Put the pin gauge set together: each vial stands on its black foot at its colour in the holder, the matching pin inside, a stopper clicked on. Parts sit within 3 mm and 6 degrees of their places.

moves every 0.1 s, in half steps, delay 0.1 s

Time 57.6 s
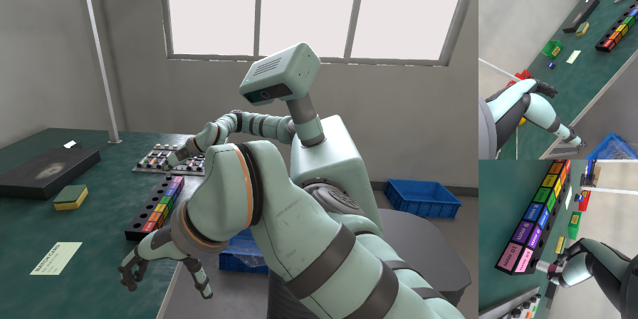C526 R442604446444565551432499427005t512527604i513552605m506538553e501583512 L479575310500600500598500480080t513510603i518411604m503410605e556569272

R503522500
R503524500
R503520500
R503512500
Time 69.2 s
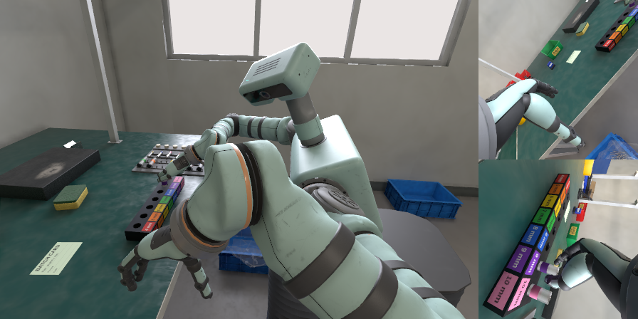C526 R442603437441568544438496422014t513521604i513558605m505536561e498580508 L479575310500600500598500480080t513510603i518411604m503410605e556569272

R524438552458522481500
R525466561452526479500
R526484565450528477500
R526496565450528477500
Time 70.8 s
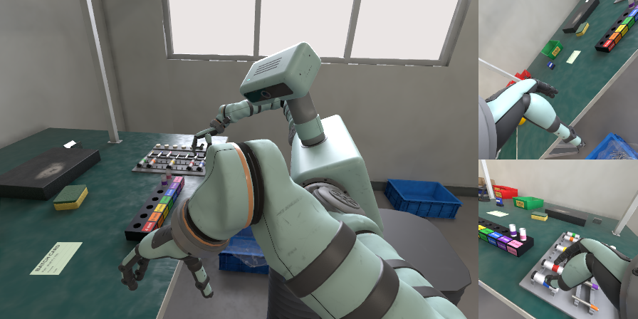C526 R465608482493579440400497508014t513521604i513558605m505537562e558564538 L479575310500600500598500480080t513510603i518411604m503410605e556569272

R504506505
R504498502500500500500
hold
hold
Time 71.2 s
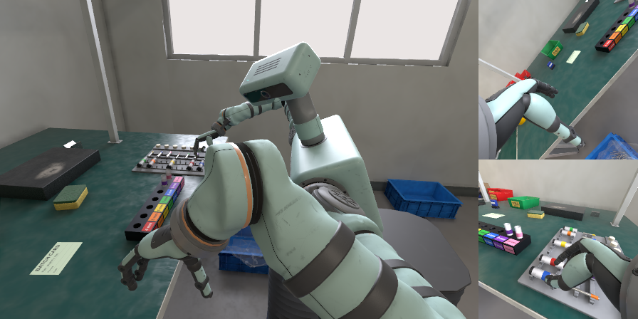C526 R466610483493577436401500511014t513521604i513558605m505537562e559563538 L479575310500600500598500480080t513510603i518411604m503410605e556569272

hold
R503510490
R502522483500498500500
R501524484
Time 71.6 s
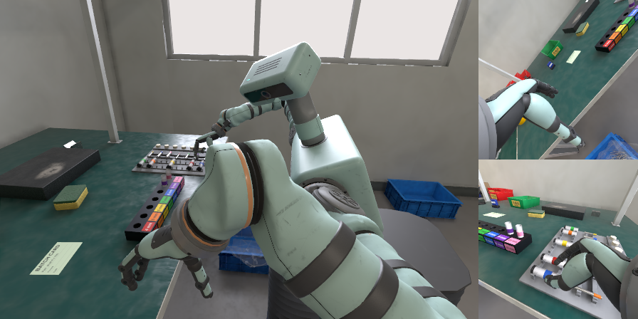C526 R466612482493577436401500510014t513521604i513558605m505537562e558564538 L479575310500600500598500480080t513510603i518411604m503410605e556569272

R502522489
R504516495
R503508498
R502502499
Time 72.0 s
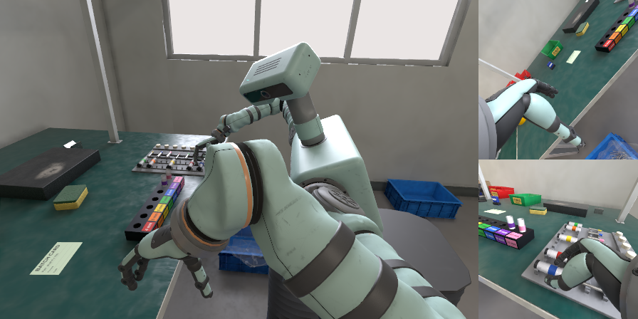C526 R466617480494577436400500510014t513521604i513558605m505537562e557569539 L479575310500600500598500480080t513510603i518411604m503410605e556569272

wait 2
Rt500502500i500498500
Rt500504500i500496500
R503498500i500496500
Rt500504500i500496500
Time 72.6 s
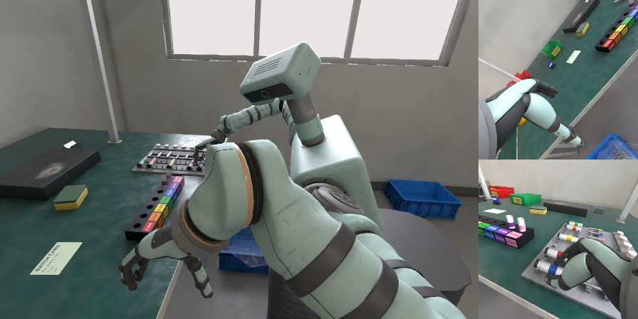C526 R466617480494577436400500510012t513522604i513557605m505537562e556570539 L479575310500600500598500480080t513510603i518411604m503410605e556569272

Rt500503500i500496500
Rt500503500i500496500
Rt500499500i500498500
Rt500505499i501494498
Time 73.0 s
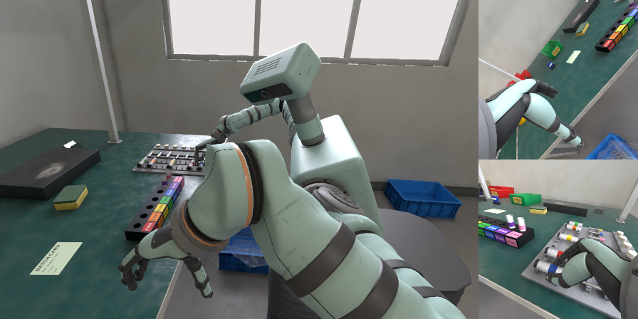C526 R466617480494577436400500510007t513525604i513553606m505537562e556570539 L479575310500600500598500480080t513510603i518411604m503410605e556569272

Rt501511497i502488496m500500497
Rt501516495i502485494
hold
Rt501515495i502485495m500500497
R503494500
R503480500m500500497
R501464494504496502500i503485494
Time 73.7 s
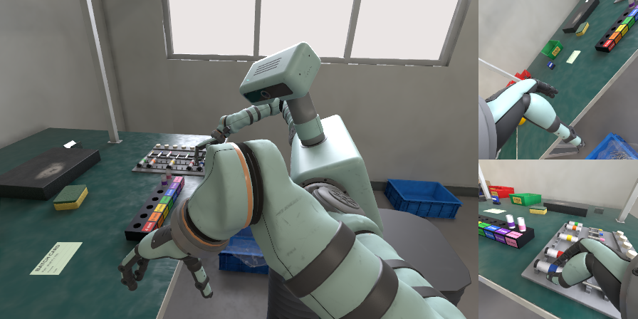C526 R466617480494577436400500510005t513527604i513551605m505537558e556570539 L479575310500600500598500480080t513510603i518411604m503410605e556569272

R491448472519486508500
R481436452533480518500m500500498
R475438444542476523500
R476446438545474524500
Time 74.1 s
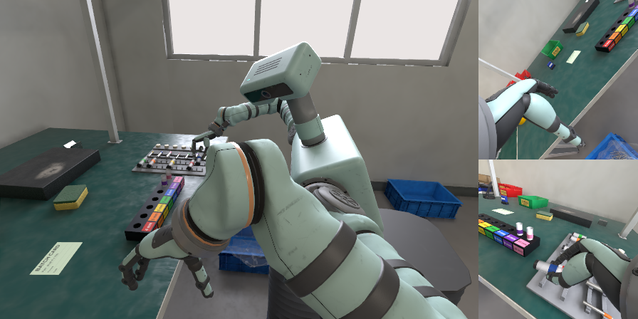C526 R463607474494585447400493500005t513527604i514551605m505537556e551571539 L479575310500600500598500480080t513510603i518411604m503410605e556569272

R477452435545472524500m500500498
R478458437545472524500
R478464437544474525500
R478468437544474525500
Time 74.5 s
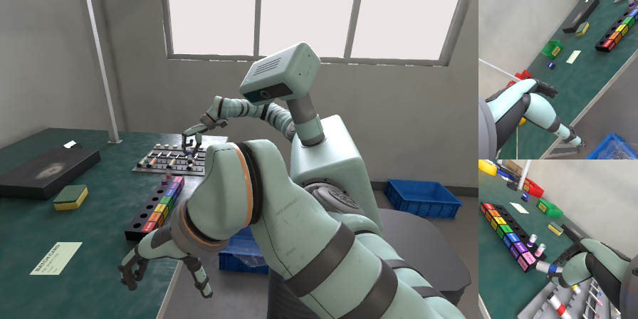C526 R457597462486596477405480475005t513527604i514551605m505537554e531577534 L479575310500600500598500480080t513510603i518411604m503410605e556569272

R479470438545472524500
R479474438545474524500
R479480438545474524500
R482486439545472524500t502515495m500501499
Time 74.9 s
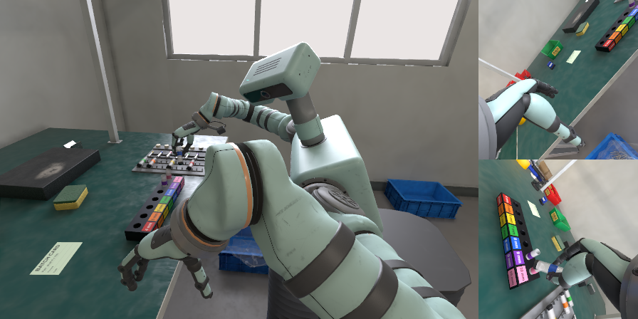C526 R451591449470595506417477449005t513527604i514551605m505537553e512575523 L479575310500600500598500480080t513510603i518411604m503410605e556569272

R480492440544472525500
R480500440544474525500
R481516442545474524500
R481532444542474523500
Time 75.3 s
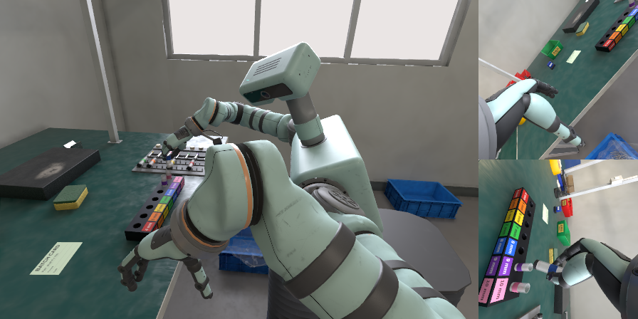C526 R445590436450582529434486426005t513527604i514551605m505538552e499574510 L479575310500600500598500480080t513510603i518411604m503410605e556569272

R485548456533480518500
R492558473521488512500
R499546488509492506500t503516495i501486495
R502528499
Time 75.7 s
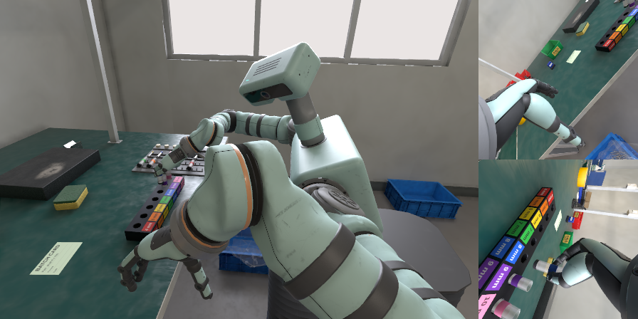C526 R441600426435565540447500415005t513527604i514551605m505538552e493580500 L479575310500600500598500480080t513510603i518411604m503410605e556569272

R503510500
hold
hold
hold
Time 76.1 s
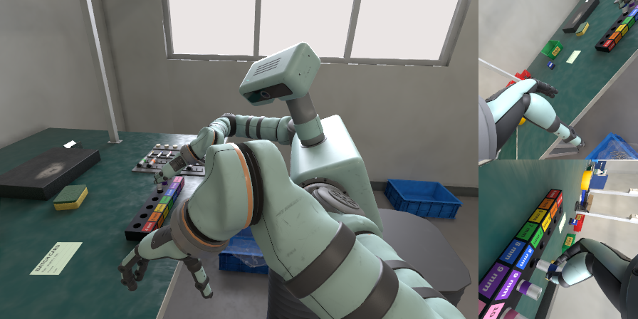C526 R441604425434564540448500415005t514527604i513552605m505538552e493583500 L479575310500600500598500480080t513510603i518411604m503410605e556569272

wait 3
R502496503
hold
Rt500515495
hold
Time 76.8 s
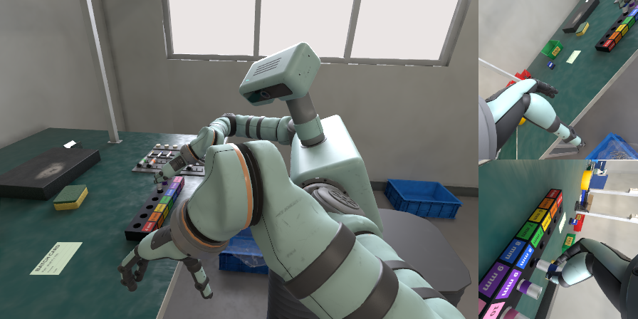C526 R441604426435564540448500415005t515527604i513552605m505538552e493583500 L479575310500600500598500480080t513510603i518411604m503410605e556569272

hold
R501500502506500498500
R498504501509502496500
R500510500
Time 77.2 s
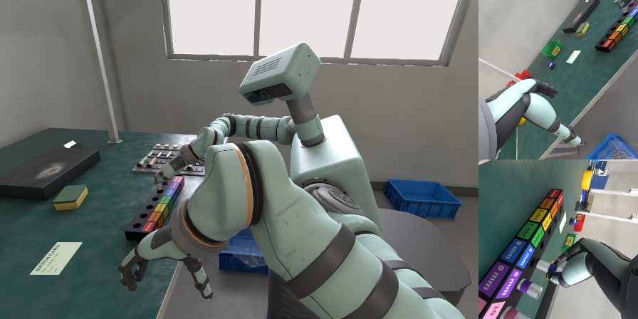C526 R440604426435564541448502415005t514527604i513552605m505538552e493582500 L479575310500600500598500480080t513510603i518411604m503410605e556569272

R501518502502500499500
R502524503
R501524502
R503518500
